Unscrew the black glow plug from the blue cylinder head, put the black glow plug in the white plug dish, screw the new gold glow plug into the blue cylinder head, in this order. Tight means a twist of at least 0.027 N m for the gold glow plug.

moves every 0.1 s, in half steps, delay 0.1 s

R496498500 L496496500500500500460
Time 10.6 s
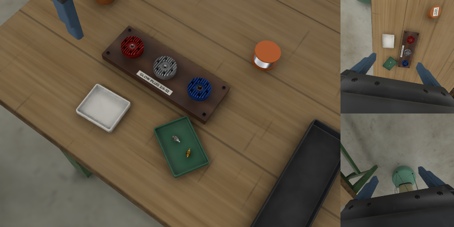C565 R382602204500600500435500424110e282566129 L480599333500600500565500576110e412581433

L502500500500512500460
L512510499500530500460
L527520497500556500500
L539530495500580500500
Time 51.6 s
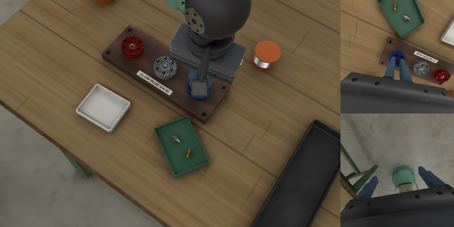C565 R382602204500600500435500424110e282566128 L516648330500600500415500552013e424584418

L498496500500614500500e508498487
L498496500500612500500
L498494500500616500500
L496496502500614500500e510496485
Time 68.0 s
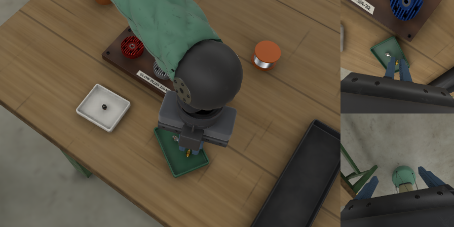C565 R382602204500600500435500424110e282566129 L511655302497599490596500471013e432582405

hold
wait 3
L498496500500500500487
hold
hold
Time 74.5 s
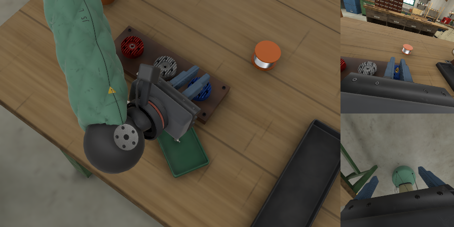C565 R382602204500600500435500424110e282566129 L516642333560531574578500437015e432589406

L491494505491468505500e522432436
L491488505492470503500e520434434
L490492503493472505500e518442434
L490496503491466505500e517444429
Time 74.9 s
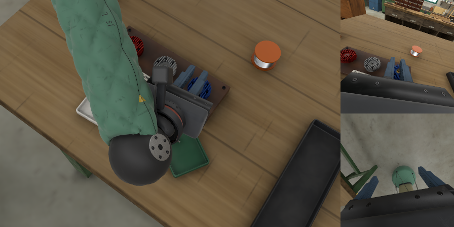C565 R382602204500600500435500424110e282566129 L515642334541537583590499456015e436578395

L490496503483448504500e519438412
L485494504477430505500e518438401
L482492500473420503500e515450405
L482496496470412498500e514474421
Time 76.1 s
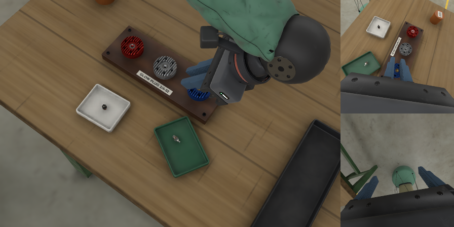C565 R382602204500600500435500424110e282566129 L510642330443580520532499595015e438571387

L505496491497408471500
L507496491501408472500e471534571
L509496493508406471500e470532569
L510500497513408473500e471532559
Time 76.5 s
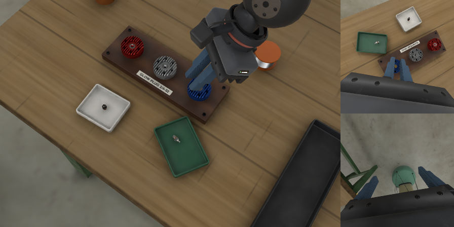C565 R382602204500600500435500424110e282566128 L512642329459590486466499594015e431578406

L510498499517410476500e477526544
L510500501519408480500
L508498503520406482500
L507500505524406487500
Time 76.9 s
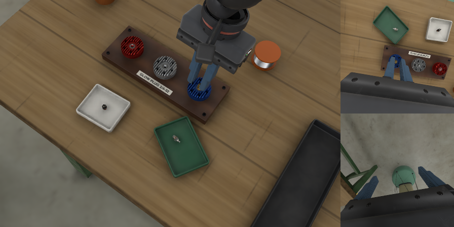C565 R382602204500600500435500424110e282566129 L515642329486597480416499554015e424584419

L503504506525404493500e507490489
L501508506523406497500
L500510504518418498500
L498512504516430502500
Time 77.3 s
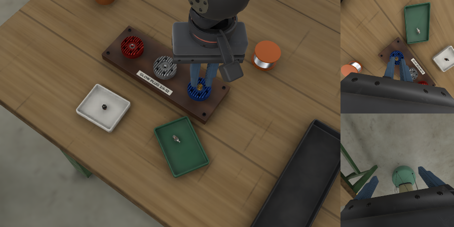C565 R382602204500600500435500424110e282566128 L516644330500600493401499490015e423584421

L498512504512452503500
L496510502506472501500
L496510502504486500500
L496506502
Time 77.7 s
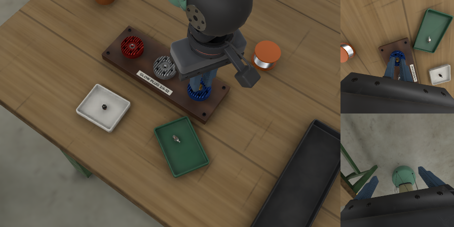C565 R382602204500600500435500424110e282566129 L516648330500600500408500460015e424583418

hold
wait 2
L498496500500500500485
hold
hold
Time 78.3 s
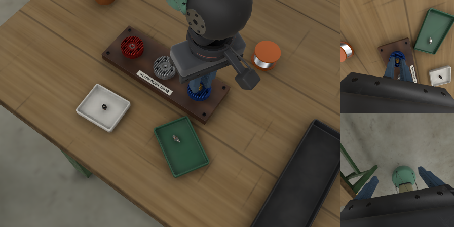C565 R382602204500600500435500424110e282566128 L516649330499600500409500459015e424584418

hold
hold
hold
hold
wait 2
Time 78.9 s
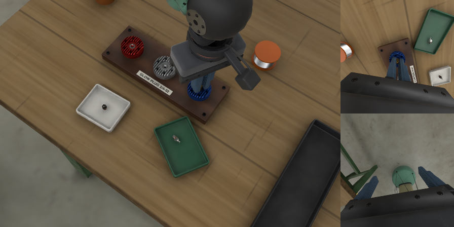C565 R382602204500600500435500424110e282566129 L516649330499600500409500459007e424584418

hold
L496496500500510498500
L496496500500532498500
L498496502500558500500
L498496502500586502500
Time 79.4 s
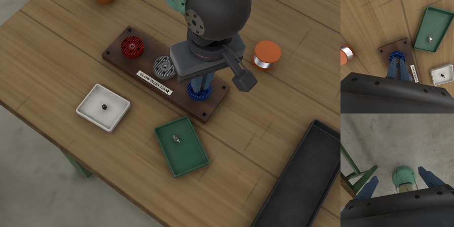C565 R382602204500600500435500424110e282566129 L516649330500600501405500468007e424584418

L496496500500604500500
L496496500500610500500
L496496500500614500500e510498485
L496496500500614500500
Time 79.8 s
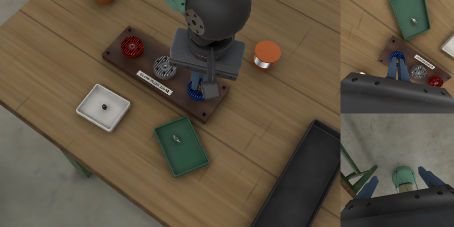C565 R382602204500600500435500424110e282566129 L516649330500600500407500536007e424586418

L496496500500612500500
L496496502500614500500e510496485
L496496502500614500500
L496496502502616500500
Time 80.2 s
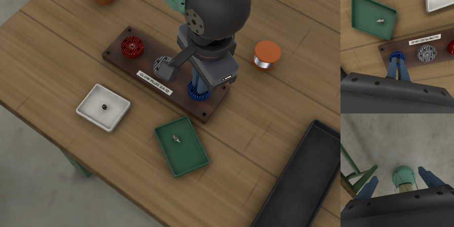C565 R382602204500600500435500424110e282566128 L516649330501600500462500592007e424586419

L496496502502616500500e512496481
L496496502502614500500
L496496502500616500500
L496496502502614500500
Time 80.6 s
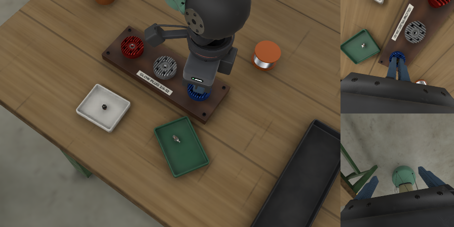C565 R382602204500600500435500424110e282566129 L516649330501600500542500591007e424586419

L496496502502614500500e512494481
L496496502502614500500
L496496502500614500500
L496496502500614500500e510498485
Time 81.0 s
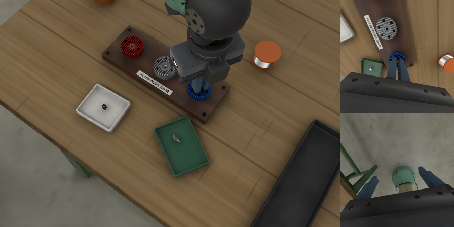C565 R382602204500600500435500424110e282566129 L516649330500600500595500531007e424586418

L498496502500614500500
L498496502502612498500
L498496502502614498500e508498487
L498496502500616500500
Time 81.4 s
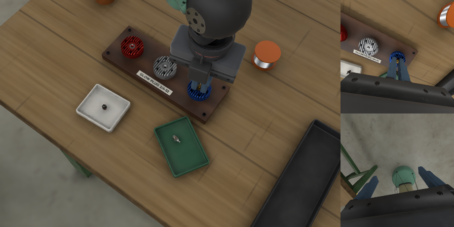C565 R382602204500600500435500424110e282566129 L516649330500600499588500453007e424587418

L498496502500612500500
L498496502500614500500e508496487
L498496502500612498500
L498496502500612498500
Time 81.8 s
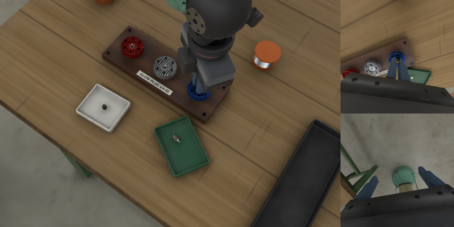C565 R382602204500600500435500424110e282566129 L516649330499600500524500403007e424587418

L498496502500616498500e510498485
L498494502500608500500
L498494502500568500500
hold
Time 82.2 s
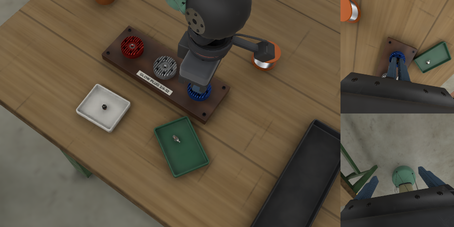C565 R382602204500600500435500424110e282566129 L516649330500600500448499415007e424587418

hold
hold
L498494500500500500510
L498494500500500500506
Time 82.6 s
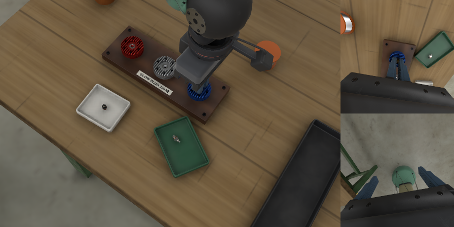C565 R382602204500600500435500424110e282566129 L516649330499600500438499422007e424587418

hold
hold
L496496500502486498500
L496496500502462498500
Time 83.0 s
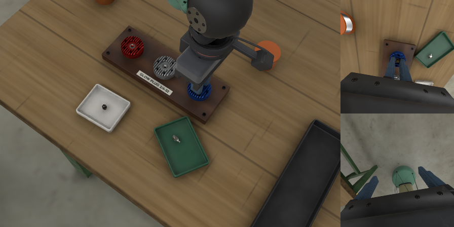C565 R382602204500600500435500424110e282566129 L516649330499600500438499421013e424587418

L496496500500432500500e510496485
L498496500500406500500
L498494500500392500500e508494487
L496496500500384500500
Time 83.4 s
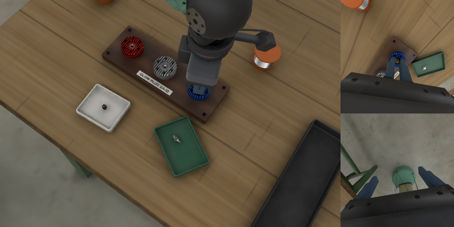C565 R382602204500600500435500424110e282566128 L516649330500600500486500401013e424587418

L498494500500382500500
L498496502500382500500e508494487
L498496502500384500500
L496494500500384500500
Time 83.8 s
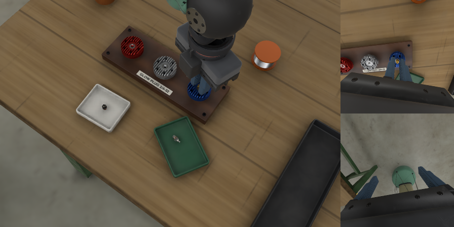C565 R382602204500600500435500424110e282566128 L516649331500600499565500424013e424587418

L496496500500384500500e510494485
L496496500500386500500
L498496500500382500500
L496498500502382500500e510494483
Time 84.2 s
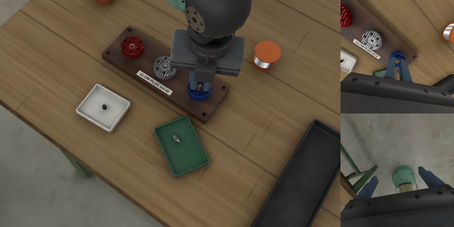C565 R382602204500600500435500424110e282566128 L516648330500600499600500496013e424586419

L498496500502382500500
L498494500500386500500
L498496500500382500500
L496496502500382500500e508494487
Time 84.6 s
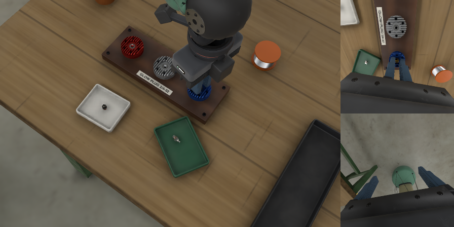C565 R382602204500600500435500424110e282566128 L516648330500600500569500572013e424586418

L496496500500384500500
L496494500500384500500
L498496500500384500500e508494487
L498496500500384498500
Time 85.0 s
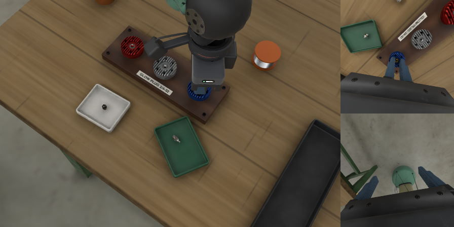C565 R382602204500600500435500424110e282566129 L516648330500600500493500600013e424586418

L496494500500384498500
L496496500500384500500e510494483
L498496500500384500500
L498494500500382500500
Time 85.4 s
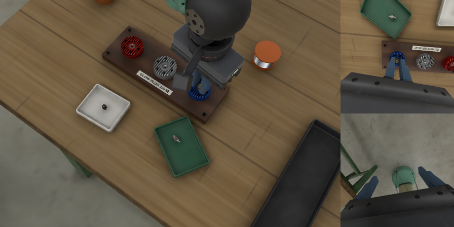C565 R382602204500600500435500424110e282566128 L516649330500600500421500562013e424585418

L496496502500382500500e510496485
L496496502500382500500
L496496500500384498500
L498496500500396498500e508494487
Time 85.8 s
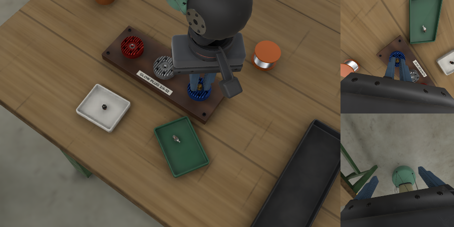C565 R382602204500600500435500424110e282566129 L516648330499600500402499482013e424585418

L498496500500440500500
L498494500500478500500
L496498500
hold
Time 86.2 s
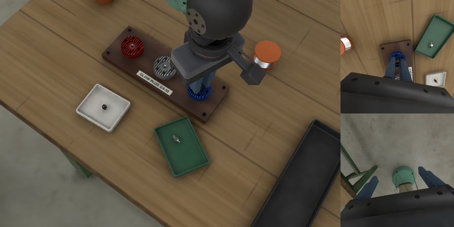C565 R382602204500600500435500424110e282566129 L516648330500600500415500447013e424584418

L496496500500502500487
hold
hold
hold
hold
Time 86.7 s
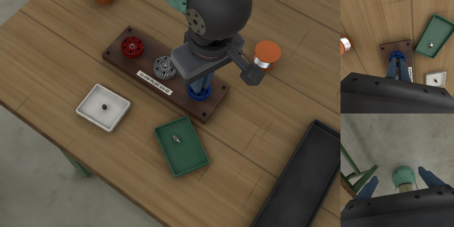C565 R382602204500600500435500424110e282566129 L516649330499600500415500448008e424585418

hold
L498496500500506500500
L498496502500528500500
L498496502500556500500
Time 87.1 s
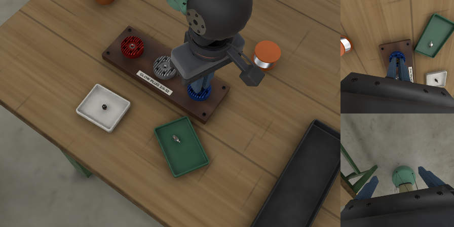C565 R382602204500600500435500424110e282566129 L516649330499600500413500451008e424585418

L498496502500586500500
L498496500500608500500e508496487
L496496500498614500500
L496496500500616500500
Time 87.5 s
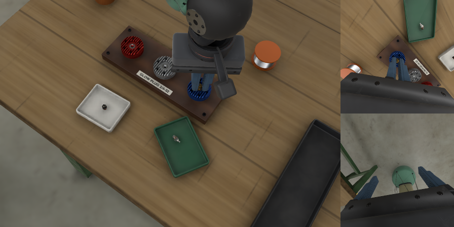C565 R382602204500600500435500424110e282566129 L516649330500600500401500512008e424585418

L496496500500618500500e508496487
L496496500500618500500
L496496500500616500500
L496496502500618500500e510498485
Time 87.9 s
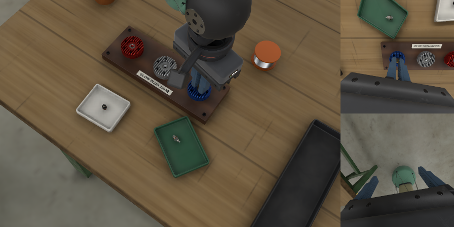C565 R382602204500600500435500424110e282566128 L516649330500600500443500582007e424585418

L496496502500616500500
L496496502500618500500
L496496502502618500500e512496481
L496496502502616500500
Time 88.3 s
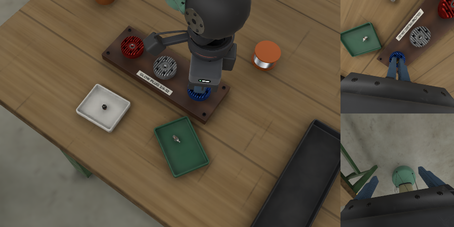C565 R382602204500600500435500424110e282566128 L516649330500600499524500597007e424586419

L496496502500614500500
L496496502500616500500e510498485
L498496502500618500500
L498496502502618500500
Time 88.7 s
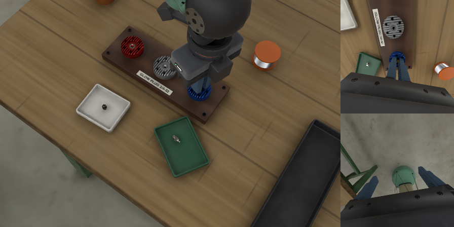C565 R382602204500600500435500424110e282566129 L516649330500600500587500549007e424586419

L498496502500618498500e512498483
L496496502500618498500
L496496502500618500500
L496496502502618500500e512498481
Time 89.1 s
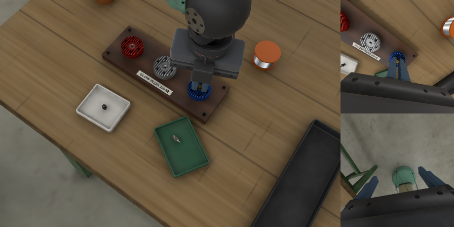C565 R382602204500600500435500424110e282566129 L516649330500600499594500467007e424586419

L496496502500616500500
L496496502500618498500
L496496502500618500500e510498485
L496496502500618500500
